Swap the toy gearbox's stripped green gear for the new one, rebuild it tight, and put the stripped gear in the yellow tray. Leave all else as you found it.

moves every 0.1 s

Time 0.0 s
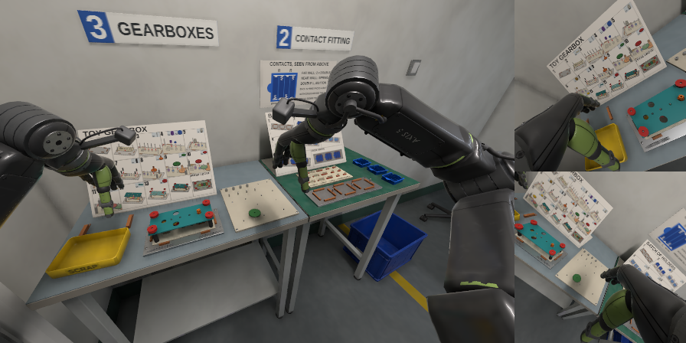C530 R519555344500600500458500591096t515488623i521606624m504606625r487607622l472604602e596543314 L412569340500600500543501410096t515512623i521394624m504394625r487393622l472396602e392566264

R500499499 L500499499
R499499498
R498500497499500501500
R495502494496500504500
R492505491493501506500
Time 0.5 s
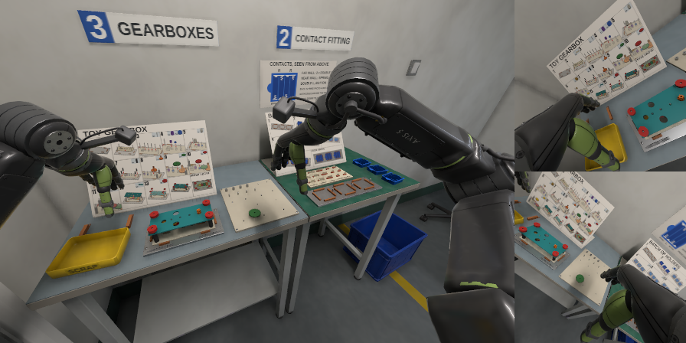C530 R518555343497600497458501591096t515488623i521606624m504606625r487607622l472604602e597543314 L412569340500600500543500410096t515512623i521394624m504394625r487393622l472396602e392566264

R490507488491502509500
R487507485488503511500
R485507482484503513500
R482507478481504515500 L499499498
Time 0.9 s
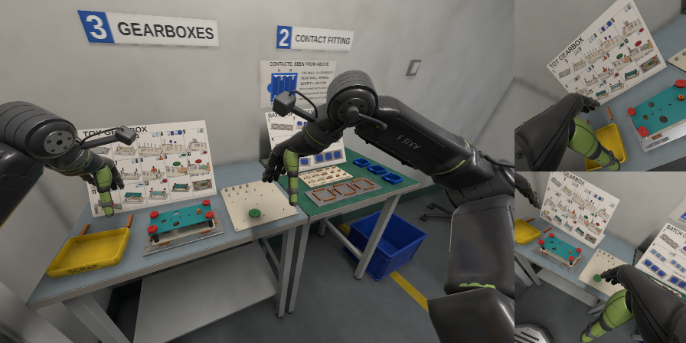C530 R511559335478595476461514591096t515488623i521606624m504606625r487607622l472604602e598546314 L412569340500600500543501410096t515512623i521394624m504394625r487393622l472396602e392566264

R481505475478506517500
R480501473474508518500
R479497471469510519500
R479491471465511520500
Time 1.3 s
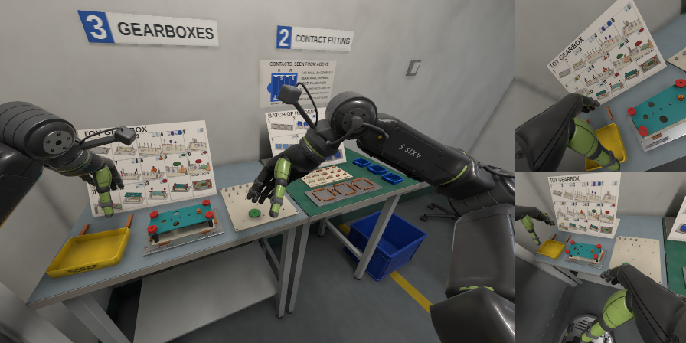C530 R501559323450568446465541584096t515488623i521606624m504606625r487607622l472604602e600550312 L412569340500600500543501410096t515512623i521394624m504394625r487393622l472396602e392566264

R480485472461513521500
R481478476457515520500
R482470481452516520500
R485464489448517519500
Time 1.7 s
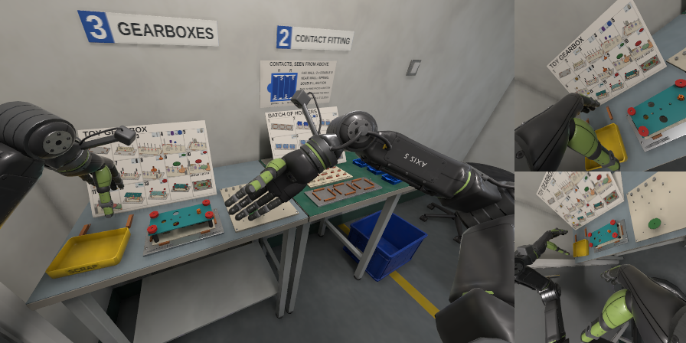C530 R493548313427515434463573558096t515488623i521606624m504606625r487607622l472604602e604555309 L412569340500600500543501410096t515512623i521394624m504394625r487393622l472396602e392566264

R488459499444518519500
R491456510440518519500
R496457520438517518500
R501461530437515518500
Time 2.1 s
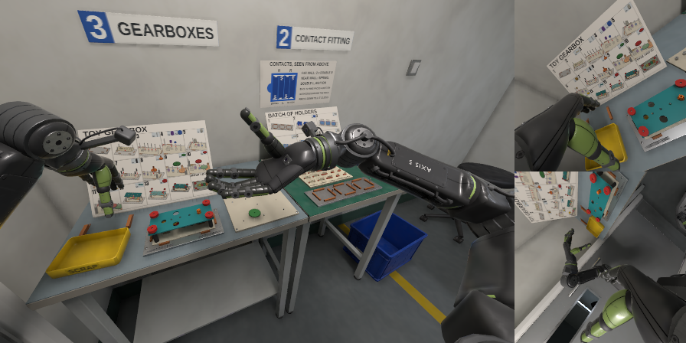C530 R489525321420443482445582486096t515488623i521606624m504606625r487607622l472604602e607557306 L412569340500600500543501410096t515512623i521394624m504394625r487393622l472396602e392566264

R505467538438515519500
R508475544439514518500
R511485546441513518500
R513494545443512518500
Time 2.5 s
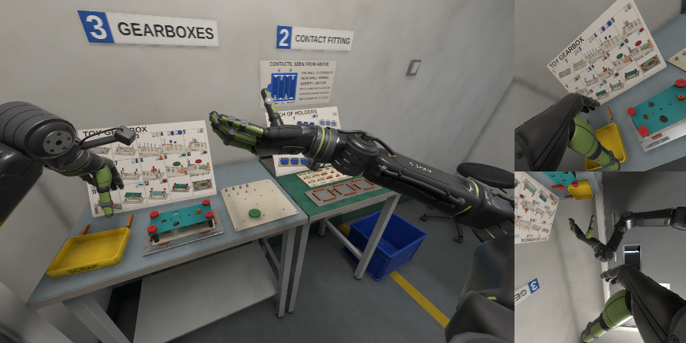C530 R494516343441441555421528445096t515488623i521606624m504606625r487607622l472604602e609559305 L412569340500600500543501410096t515512623i521394624m504394625r487393622l472396602e392566264

R514504543446512518500
R515512539448513517500e499507503
R516520534450513516500
R517526527452513516500
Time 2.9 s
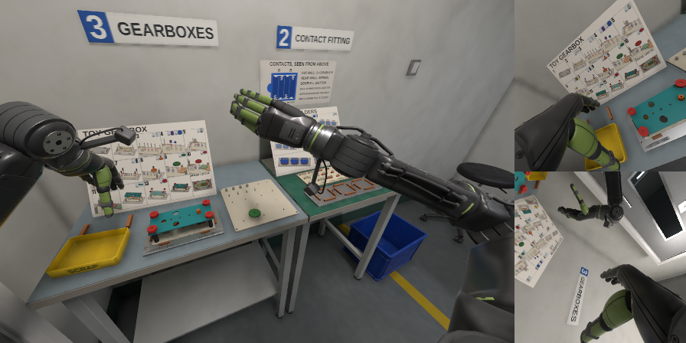C530 R500523360461482591413474458096t515488623i521606624m504606625r487607622l472604602e608561305 L412569340500600500543500410096t515512623i521394624m504394625r487393622l472396602e392566264

R516534520453513514500
R515537513456514513500
R515540506458514511500e496505503
R515542499459514509500e497506503
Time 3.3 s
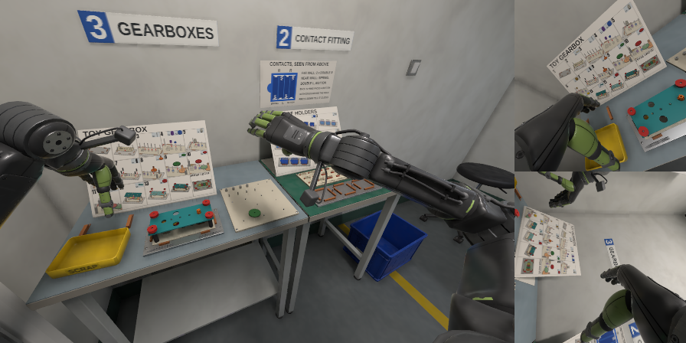C530 R509544367478547586420442511096t515488623i521606624m504606625r487607622l472604602e607563306 L412569340500600500543501410096t515512623i521394624m504394625r487393622l472396602e392566264

R514542493462514507500e497505503
R514539488465514506500e496505503
R514536484467514504500
R514533481470513502500
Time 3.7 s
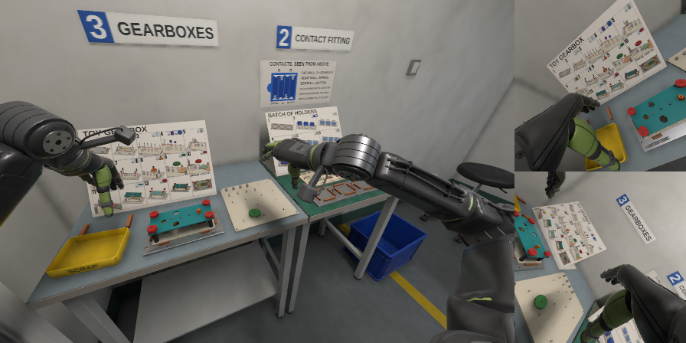C530 R514561362486580558430451551096t515488623i521606624m504606625r487607622l472604602e607564306 L412569340500600500543501410096t515512623i521394624m504394625r487393622l472396602e392566264

R514529478473513500500e499504502
R513525477476512499500e497505503
R512522478478511498500e498505503
R512518480481510498500e498503502
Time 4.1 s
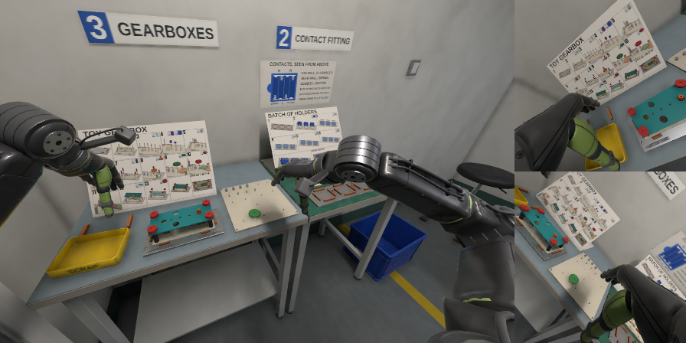C530 R521576351494597522443478579096t515488623i521606624m504606625r487607622l472604602e606566307 L412569340500600500543501410096t515512623i521394624m504394625r487393622l472396602e392566264

R511514481484508497500
R509511483487507497500
R507508485490506497500
R506506488492505498500
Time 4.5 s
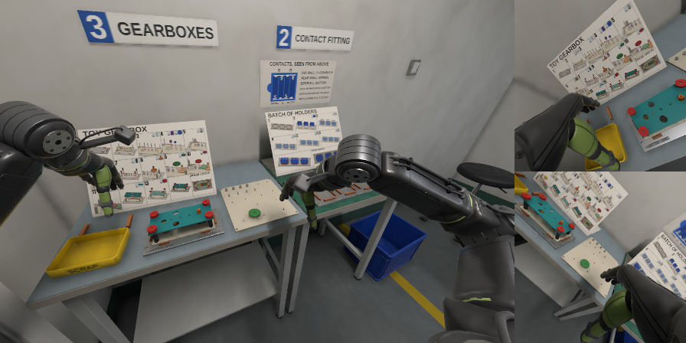C530 R525581343499600504451496587096t515488623i521606624m504606625r487607622l472604602e606566307 L412569340500600500543501410096t515512623i521394624m504394625r487393622l472396602e392566264

R504503491494503498500e499504502
R503501495
hold
R500499498500500500500
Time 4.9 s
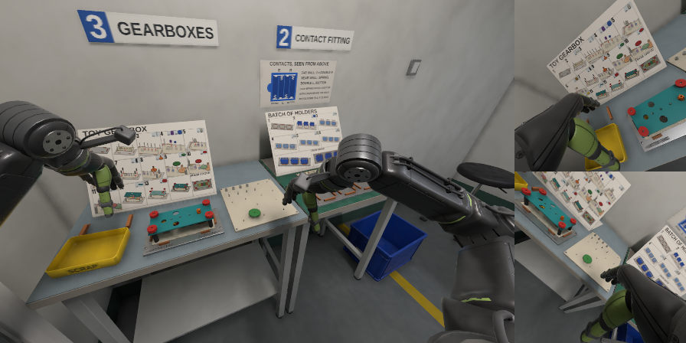C530 R526582342500600500452500588096t515488623i521606624m504606625r487607622l472604602e606566307 L412569340500600500543500410096t515512623i521394624m504394625r487393622l472396602e392566264

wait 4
R499498499
hold
R499498498
hold
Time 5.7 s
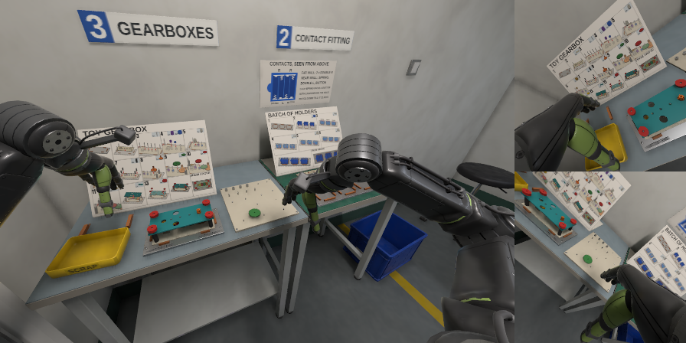C530 R526581341500600500452500588096t515488623i521606624m504606625r487607622l472604602e606566307 L412569340500600500543501410096t515512623i521394624m504394625r487393622l472396602e392566264

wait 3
Ri501500500r500493501l500499501
Ri502500500m501500500r500467498l502482507
Rm502500500r502439474l505451500
Ri502500500r502446453l507438474
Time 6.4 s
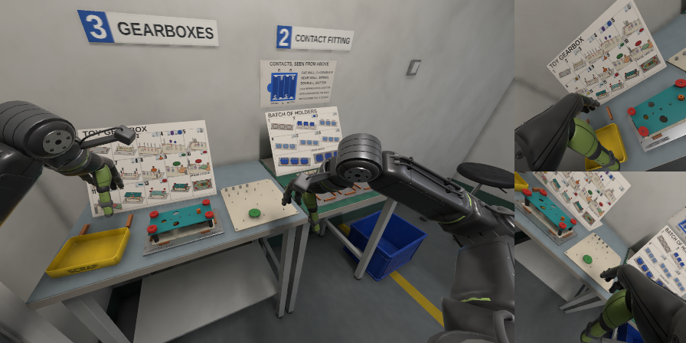C530 R526581341500600500452500588096t515488623i523605624m505606625r486569617l473581609e606566307 L412569340500600500543501410096t515512623i521394624m504394625r487393622l472396602e392566264

Rr504471452l505458454
Rl503486461
Rr500499492l501500483
Rr500500495l501500494
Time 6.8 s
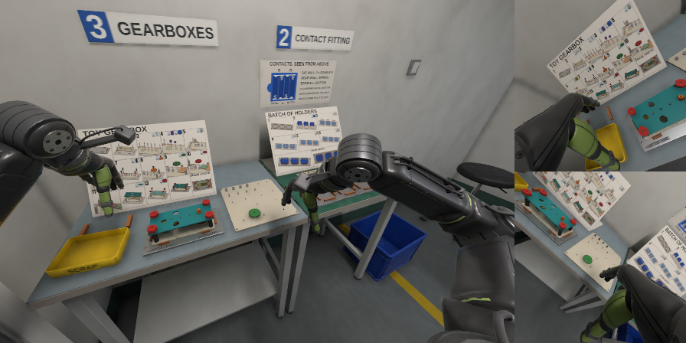C530 R526581341500600500452500588096t515488623i524605624m506606625r490540570l478539563e606566307 L412569340500600500543501410096t515512623i521394624m504394625r487393622l472396602e392566264

Rt500510501i500486501m500489500l500500496 L503495499
R500498499500501500500t500512501i500485501m500488500l500500497 L510488500500502500500e502487503
Rt500514501i500487500m500488500 L519479502500504500500e502473504
Rt500512500i500491500m500488500 L527471503500505500500e508465508
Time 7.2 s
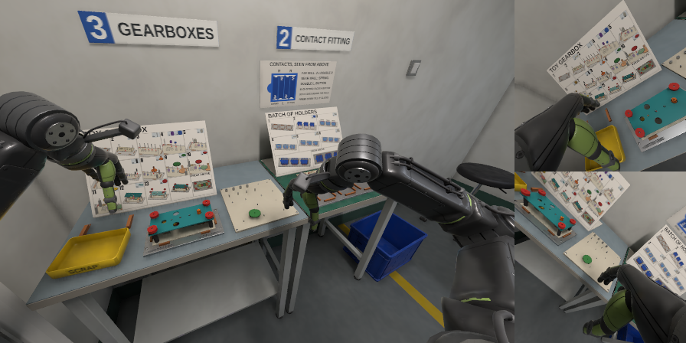C530 R526582341500600500453500588078t515500624i524590625m506595625r490540566l479539560e606566307 L416565341500600500540500408096t515512623i521394624m504394625r487393622l472396602e393561265

Rt500506500i500495500m500490500 L532466503500506500500e513461510
Rt500505500i500496500m500495500 L534463504500507500500e517463510
Rt500504500 L534462504501507500500e522468512
Rt501516499i499493500m500494499r500501498l500500498 L535463504501507499500e523465509
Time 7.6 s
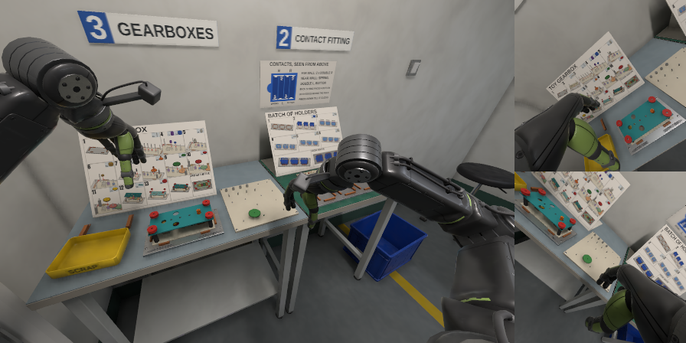C530 R526582341500600500453500588062t515508624i524584625m506586625r490540566l479539560e606566307 L431549343499600500531501405096t515512623i521394624m504394625r487393622l472396602e400545270

Rt500504500i500498500m500497500r500501500l501500500 L534463503500506499500e523457503
Rt500497500i500501500m501500500l500500501 L534463503500506500500e525455499
Rr500500501l500500501 L534462503501507500500e529455498
L534463504501507500500e534463500
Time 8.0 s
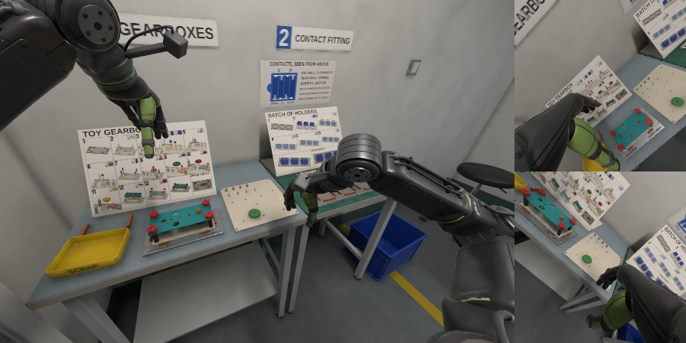C530 R526581341500600500453500588057t515512624i524583625m506583625r490541566l479539560e605566307 L445535345500600500522500402096t515512623i521394624m504394625r487393622l472396602e412526270

Rt500499500i500501500 L534463504501506499500e539470502
L533465504500506499500e543473501
L528469503500506500500e541474497
L521476501501504500500e534479495
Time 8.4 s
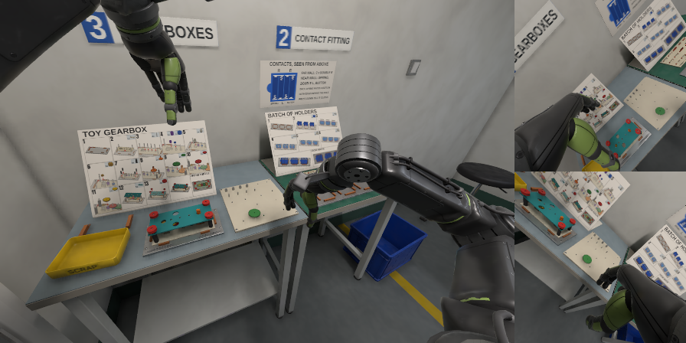C530 R526582341500600500453500588060t515509624i524584625m507584625r490541566l478539560e605567307 L461519347500600499511499401096t515512623i521394624m504394625r487393622l472396602e429513270

L513484500501502500500e524487496
Le512495498
L500498499
hold
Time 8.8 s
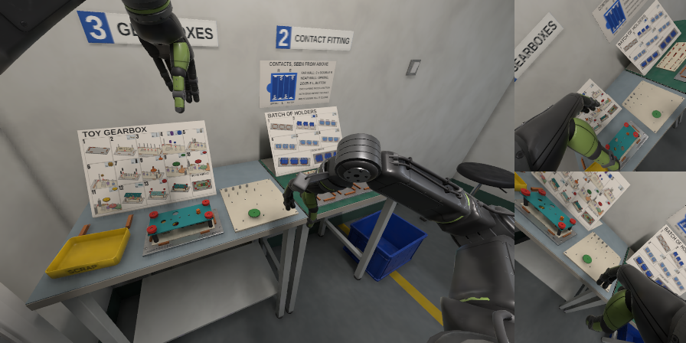C530 R526581341500600500453500588060t515509624i524584625m507584625r490541566l478539560e605567308 L464515348500600500509500400096t515512623i521394624m504394625r487393622l472396602e435510269

hold
hold
hold
L499498497
hold
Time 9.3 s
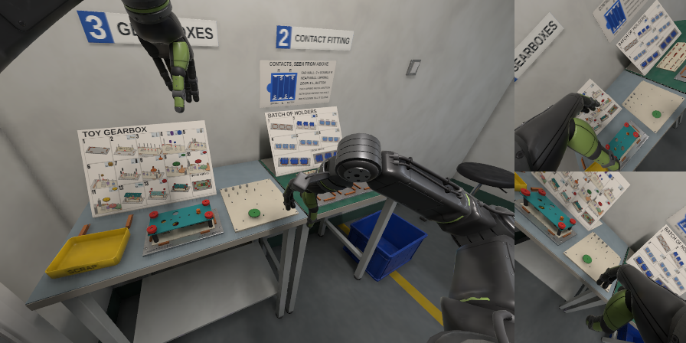C530 R526581341500600500453500588060t515509624i524584625m507584625r490541566l478539560e605567308 L464515348500600500509500400096t515512623i521394624m504394625r487393622l472396602e435510269

hold
hold
B501500503
B503499513
L499499499 B506498527
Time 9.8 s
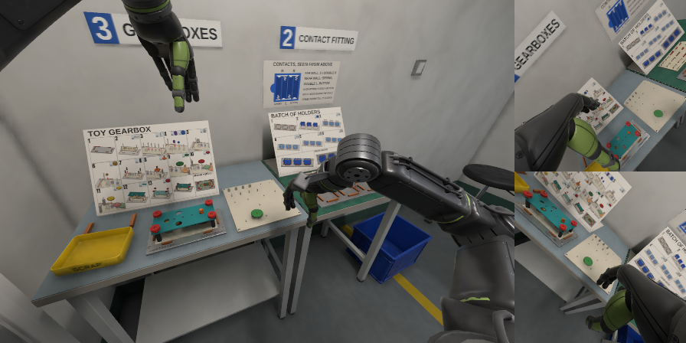C530 R526581341500600500453500588060t515509624i524584625m507584625r490540566l478539560e606567307 L464514348500600500509500400096t515512623i521394624m504394625r487393622l472396602e435510270

B510497541
B513496554
B515495563
B516495569
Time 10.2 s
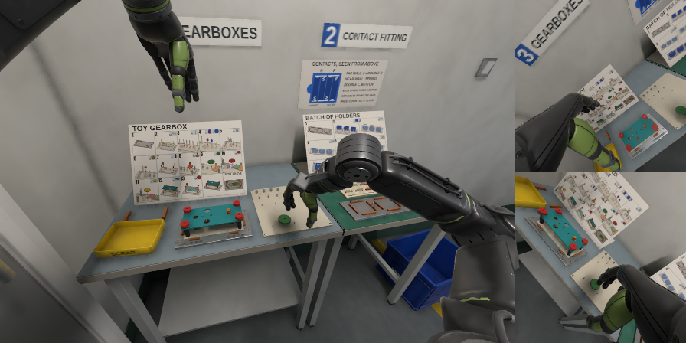C530 R526581341500600500453500588060t515509624i524584625m507584625r490540566l478539560e607567304 L464514348500600500510500400096t515512623i521394624m504394625r487393622l472396602e436510270

B517495571
B517496571
B515496566
B513496558
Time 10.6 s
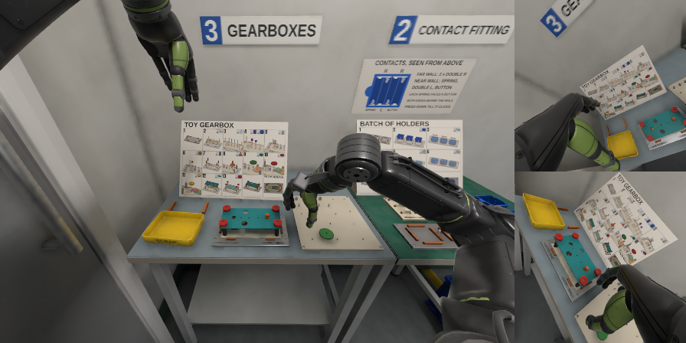C530 R526582341500600500453500588060t515509624i524584625m507584625r490540566l478539560e607567304 L464515348500600500510500400096t515512623i521394624m504394625r487393622l472396602e436510269

B511496547
B508497533
B504499518
hold
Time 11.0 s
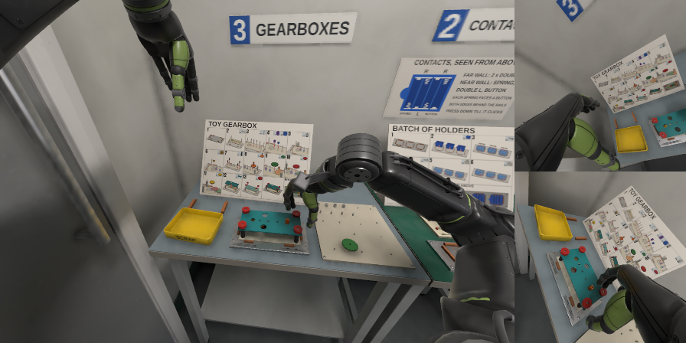C530 R526582341500600500453500588060t515509624i524584625m507584625r490540566l478539560e605566307 L464515347500600500509500400096t515512623i521394624m504394625r487393622l472396602e435510268

hold
hold
hold
hold
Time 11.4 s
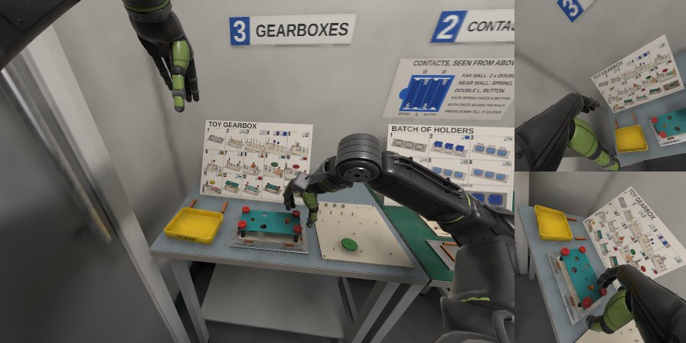C530 R526581341500600500453500588060t515509624i524584625m507584625r490540566l478539560e605566308 L464514348500600500509500400096t515512623i521394624m504394625r487393622l472396602e435510269

hold
hold
hold
R500499499501509500500t500511500i500489500m500489500
R500501499501519500500t500507500i500497500m499497500
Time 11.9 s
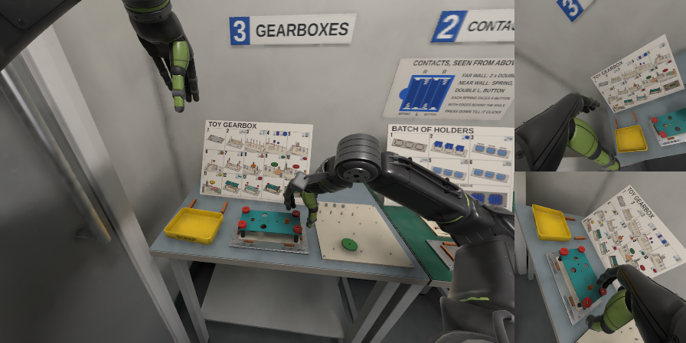C530 R526582341500600500458500591055t515512624i524582626m507582625r490540566l478539560e604567309 L464514348500600500509500400096t515512623i521394624m504394625r487393622l472396602e435510269

R499502499501529500500t501522497i499490499m499490498r500500498l500500498e480504519
R500502499501535499500t500503500i500495500m500495500r500499500l501500500e477495522
R500501499501533499500t500501500m500496500e480486519
R500501500501527499500t500502500i500498500m500499500r500500501l500500501
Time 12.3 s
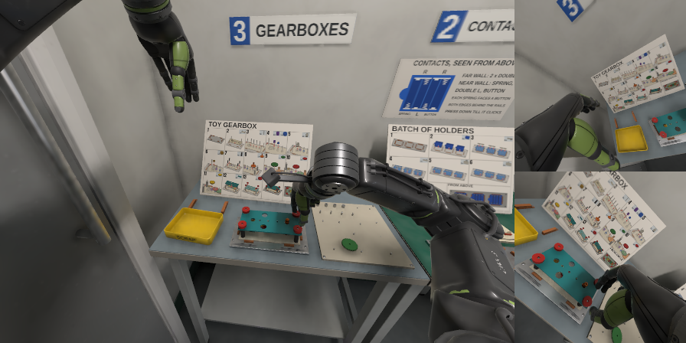C530 R526583341500600500497500600035t516524624i523573625m506574625r490540566l479539559e596565317 L464515348500600500509500400096t515512623i521394624m504394625r487393622l472396602e435510269

R500501499501524500500t501522494i499490497m500491497r500501498l500500498
R501501499501524500500t500505499i500496499m500497499r500501499l500500499
R501501499500526500500t499492502i501502501m500501502r500500501l500500501
R501502499500527500500m500504502
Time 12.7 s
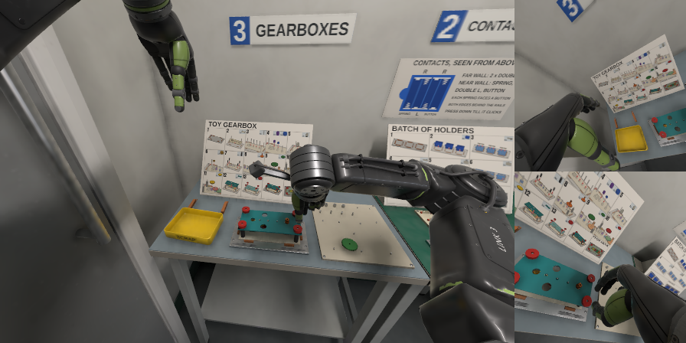C530 R526584341499600500539500592024t515530623i523569625m506570624r490540565l479539559e591550319 L464514348500600500509500400096t515512623i521394624m504394625r487393622l472396602e435510269

R500502499500530499500i500504501r500500501
R501502499501536499500t500497500m500501500
R501502500501540499500
R501503499501541499500
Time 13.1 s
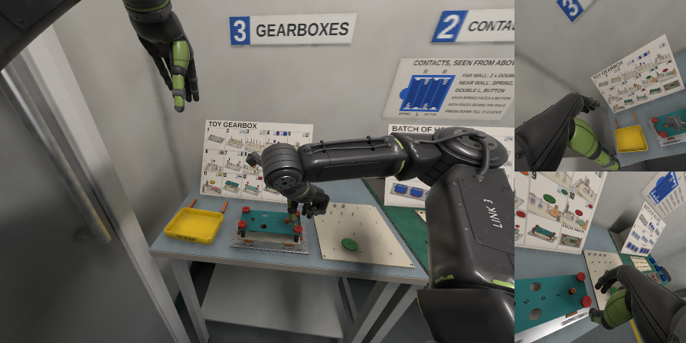C530 R527586341500600500580500560036t515522624i524572626m506572625r490540566l478539560e581533321 L464514348500600500509500400096t515512623i521394624m504394625r487393622l472396602e436510269

R501504499501541499500e473471500
R501503499501539499500e474467495
R501502499501534500500e477472494
R500501499501526500500e485484496
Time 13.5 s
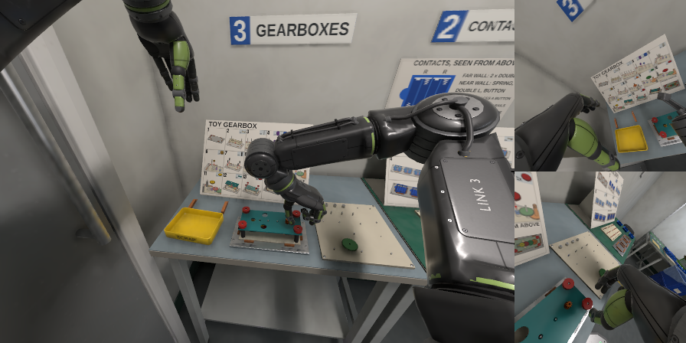C530 R527588341500600500600500506036t515521624i524572626m506572625r490540566l478539560e570520320 L464515348500600500509500400096t515512623i521394624m504394625r487393622l472396602e436510269

R500500499500517500500
hold
R500499499500501500500
hold
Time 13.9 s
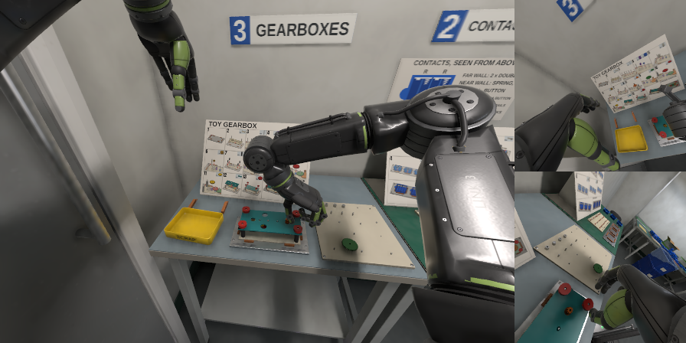C530 R527589342500600500600500491036t515521624i524572626m506572625r490540566l478539560e568519319 L464514348500600500509500400096t515512623i521394624m504394625r487393622l472396602e436510269

R499499498
hold
hold
R500500499
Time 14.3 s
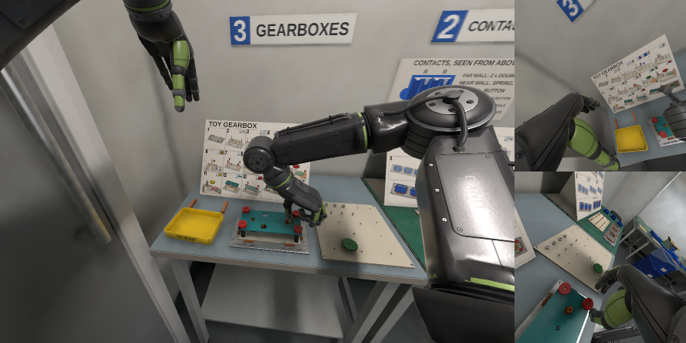C530 R527589341500600500600500491036t515521624i524572626m506572625r490540566l478539560e568519320 L464514348500600500509500400096t515512623i521394624m504394625r487393622l472396602e436510269

R499502500
R498503500
R498504500
R498504500
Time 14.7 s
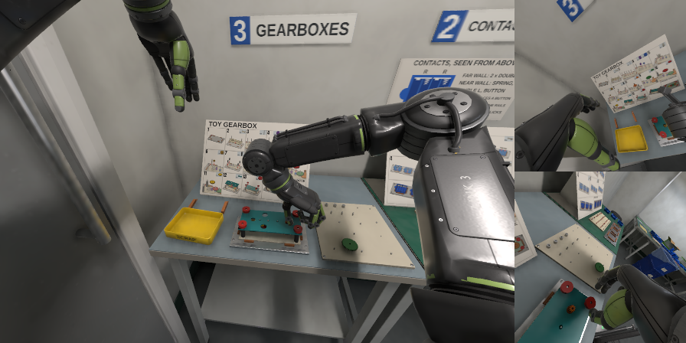C530 R527591342500600500600500491036t515521624i524572626m506572625r490540566l478539560e568520320 L464514348500600500509500400096t515512623i521394624m504394625r487393622l472396602e436510269

R498504500
R498504500e496499501
R499504500e496498500
R499503499e497499500
